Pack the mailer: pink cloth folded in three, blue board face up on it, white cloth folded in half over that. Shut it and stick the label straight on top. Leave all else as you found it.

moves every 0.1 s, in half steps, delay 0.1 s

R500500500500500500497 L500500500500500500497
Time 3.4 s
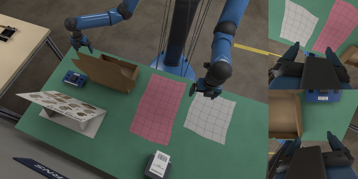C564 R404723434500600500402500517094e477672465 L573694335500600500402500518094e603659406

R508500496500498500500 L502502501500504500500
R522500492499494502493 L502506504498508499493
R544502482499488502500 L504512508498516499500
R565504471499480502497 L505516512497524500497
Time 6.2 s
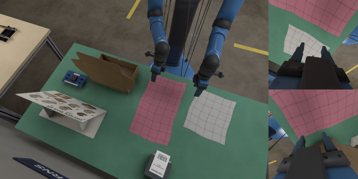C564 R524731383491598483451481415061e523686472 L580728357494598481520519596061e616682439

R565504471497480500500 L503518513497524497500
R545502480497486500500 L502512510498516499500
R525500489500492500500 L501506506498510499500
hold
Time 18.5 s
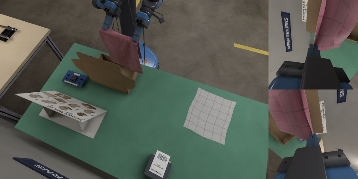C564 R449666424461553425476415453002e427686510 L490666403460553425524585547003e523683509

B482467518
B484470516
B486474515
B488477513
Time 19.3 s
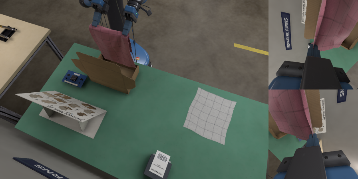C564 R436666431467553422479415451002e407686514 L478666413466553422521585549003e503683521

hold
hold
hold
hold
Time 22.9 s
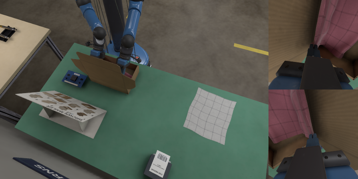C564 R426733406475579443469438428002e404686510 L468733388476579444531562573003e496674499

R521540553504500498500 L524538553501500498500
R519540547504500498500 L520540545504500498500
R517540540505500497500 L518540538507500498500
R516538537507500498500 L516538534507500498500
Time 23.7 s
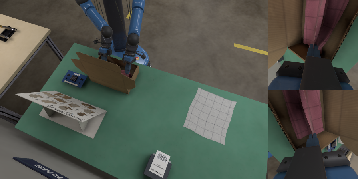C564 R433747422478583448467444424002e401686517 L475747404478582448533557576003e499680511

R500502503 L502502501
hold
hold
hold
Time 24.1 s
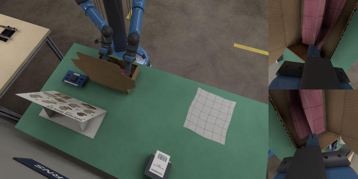C564 R433748422478583449467444424002e401686517 L475748404478583448533556576003e499680511

hold
R499500502500500500514 L500498500500500500513
hold
L500500500
hold
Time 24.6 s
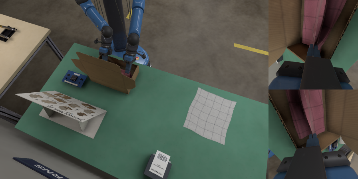C564 R433748422478583449467444424007e401686517 L475748404478583448533556576009e499680511

R500496500
R502490504 L501492506501500498500
R505484509500500500506 L502484510504500498507
R507472516504500498500 L506472515504500498500
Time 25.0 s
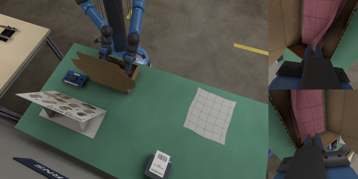C564 R433747423478583449467444424016e401686518 L475747404478583449533556576016e499680512

R506460521507500498518 L509460520507500498517
R506448521512500495500 L508448522512498495500
R504438517518500491506 L508436519518498491505
R492440509520506491500 L509438518520498491500
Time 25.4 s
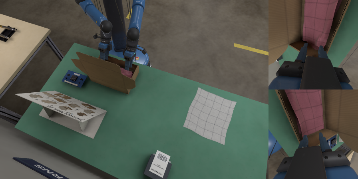C564 R434738427480586453466449421040e400686519 L477738409480586454534550580040e500681515

R480450502520514491500 L512448517519496492500
R463472495516522490500 L516468521514492496500
R446490489510528490503 L518484525508488499505
R439500489506532492500 L518492528504486498500
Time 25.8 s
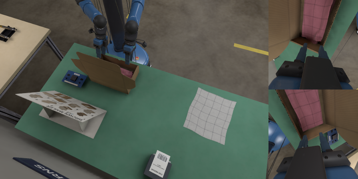C564 R428728427483594469452465419046e401686515 L480727414487593465532537587047e499681514

R437504492506534492500 L520496529501486498500
R435504491505534494500 L521498528500486500500
R436504489504534493504 L521500528502486501504
R438506487504536493500 L520498527503486500500
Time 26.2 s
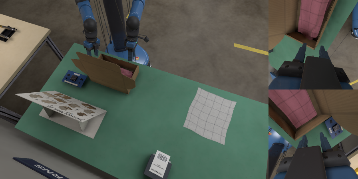C564 R414729425482596478431472433050e401686513 L485726420491593465522537590051e501683520

R438506487502534494500 L520498527501486498500
R438506487501534493500 L520498527500486500500
R436504489501534493504 L521498528500486500505
R436502486501534493500 L523498529501486498500
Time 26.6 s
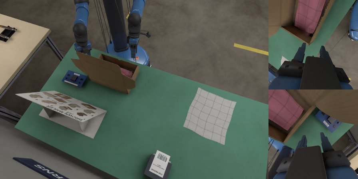C564 R400730422483597484414478454054e400686509 L489726426495593465512536593056e502685526

R436502483499534492503 L521498528503486500500
R437502482500534490500 L521498528502486501500
R440500479500532490500 L520498527500486500504
R442500476500532490500 L520500529501486498500
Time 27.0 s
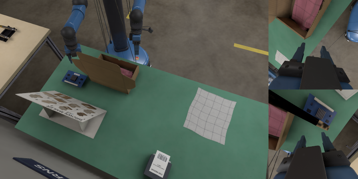C564 R386731418487599489404485478057e397685503 L494725433499594465501535594060e503686532

R445498473502532488504 L521498528501486498500
R452498471503532487500 L521498528500486500500
R461498468502532488500 L521498528500486500500
R475500464503532490500 L521498528502486501500
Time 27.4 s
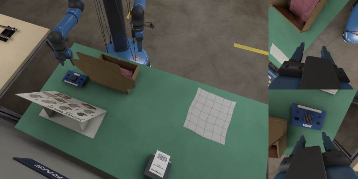C564 R374731412495600493400495503061e393682492 L499725439503594465491535593060e503686538

R491502461505534491500 L520498527503488500500
R508508462506532492500 L520498527501488498500
R522512467507528495500 L518498525500488500500
R526510475506522499500 L515500520500490500500
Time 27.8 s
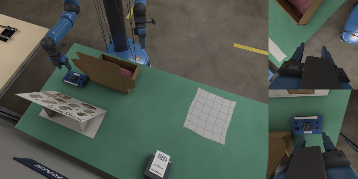C564 R373732403500600498404501528061e391677482 L503724445506594467482534592060e504686543

R524508484504514501500 L508498512500494500500
R514504493 L505498507
R506502499500502500500 L500500503
hold
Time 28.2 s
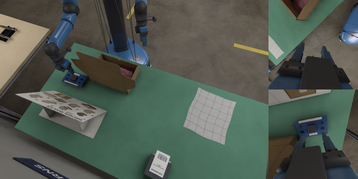C564 R377734400500600501407499536061e391676479 L505724447507594467479534592060e504686545

hold
R500512500
R501528498
R504546498
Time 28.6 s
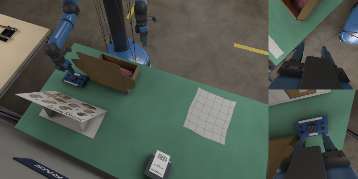C564 R377736400500600501407500537061e392676479 L504724447507594467479534592060e504686545

R504560498498498499500
R503560497
R501552498
R501540498
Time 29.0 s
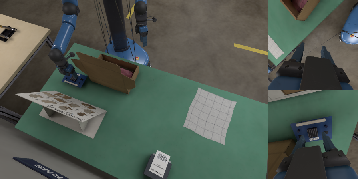C564 R378749400500600500407500536061e391675477 L504724447507594467479534592060e504686545

R502528501
R500516500
R500510500
R500504500
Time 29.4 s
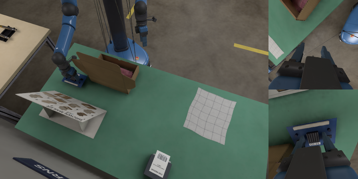C564 R378755400500600500407500536061e391674476 L504724447507594467479534592060e504686545

hold
R500500500500500500460
R500500500500500500460
R500498500500500500460
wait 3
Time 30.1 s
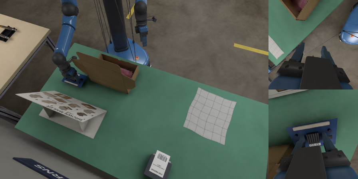C564 R378755400500600500407500536061e391674475 L504724447507594467479534592060e504686545

R500500500500500500460
R500500500500500500460
R500500500500500500490
R500500500500500500490
R500500500500500500490
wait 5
R500492500
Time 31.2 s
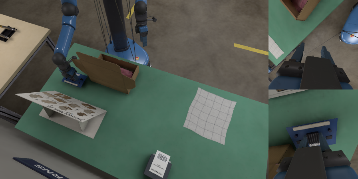C564 R378755400500600500407500536039e391674475 L504724447507594467479534592060e504686545

R499480502
R499462502
R499448504498502499500
R498448522497506497500
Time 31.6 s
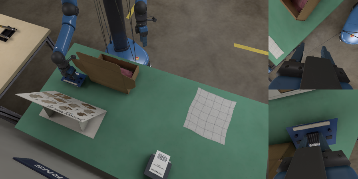C564 R378749400500600500407500536039e391676478 L504724447507594467479534592060e504686545

R495454540495510496500
R502470564497510495500
R512484580497508497500
R532484584500502503500
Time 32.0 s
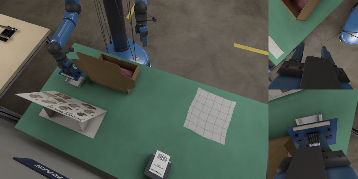C564 R378741410503600496409505542039e393682494 L504724447507594467479534592060e504686545

R553476577503494505500
R569470557505490507500
R582466536506490508500
R591468513506494505500
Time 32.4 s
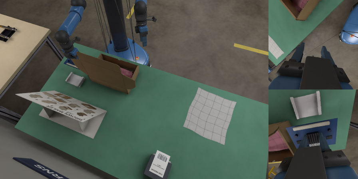C564 R391735425499600498408500538039e398685506 L504724447507594467479534592060e504686545

R596472494504496501500
R599476478503498500500
R599482471503502500500
R600488466503502497500
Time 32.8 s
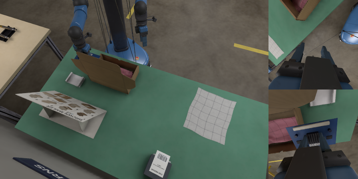C564 R409729424496600500407497536039e401685502 L504724447507594467479534592060e504686545

R599492462501502496500
R598492459500504497500
R598492459
R593492463497502497500
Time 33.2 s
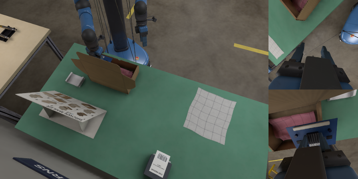C564 R434727415498600502408497539039e411679487 L504724447507594467479534592060e504686545

R585492466
R564492475498500496500
R541494485
R519496492498500499500
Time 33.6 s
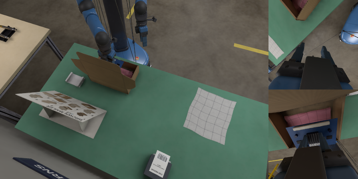C564 R450726409499600501408499539039e418675480 L505724447507594467479534592060e504686545

hold
R500500500498500499500
hold
hold
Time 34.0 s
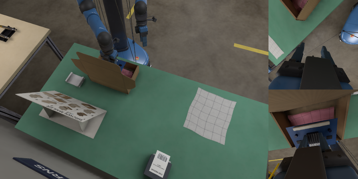C564 R452726408500600500408500539039e418675480 L504724447507594467479534592060e504686545

R500510500
R498524499
R497544495
R498560490
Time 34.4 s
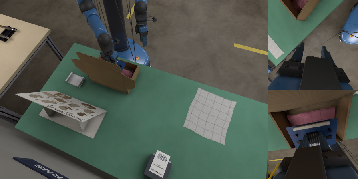C564 R452730407500600500408500539039e418675480 L505724447507594467479534592060e504686545

R496570489500500500500
R496572489
R498566490
R498558493
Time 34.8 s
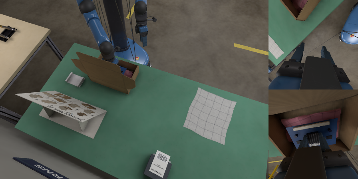C564 R451744405500600500408500539039e418673477 L504724447507594467479534592060e504686545

R498546496
R498534499
R498526499
R500522500
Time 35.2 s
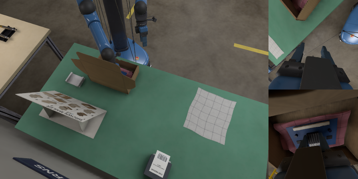C564 R451755404500600500408500539039e420671474 L504724447507594467479534592060e504686545

R500516500
R501510498
hold
hold
